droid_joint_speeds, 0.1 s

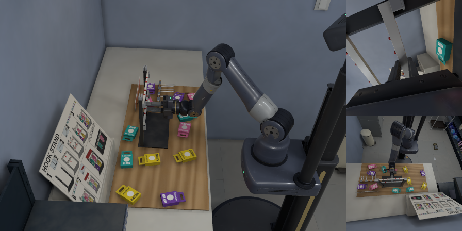R joints 33 59 98 144 71 104, 618 -220 160, 100 0 0, 0 2 -100, 21. Torso joints 554. Base. Camera 498 1147 1277, 0 -76 -65, -100 -2 3

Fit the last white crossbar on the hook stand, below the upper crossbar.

[0.01, 0.05, -0.01, 0.01, 0.05, 0.01, 1.00, 0.000, 0.000, 0.000, 0.00]
